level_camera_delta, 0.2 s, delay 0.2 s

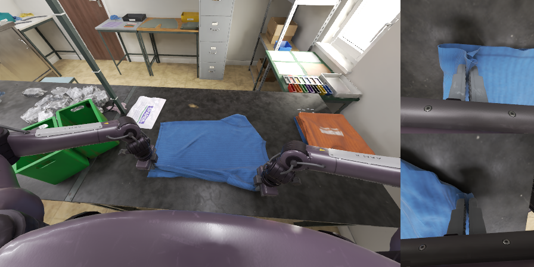R 264 639 159, 0 100 0, -8 0 -100, 4. L -240 645 261, 0 100 -2, 7 2 100, 4. Base. Head 4 54. Camera 689, 0 81 59, 100 0 0

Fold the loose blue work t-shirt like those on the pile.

R500527480500500500502 L500506496502500500496 B500500500
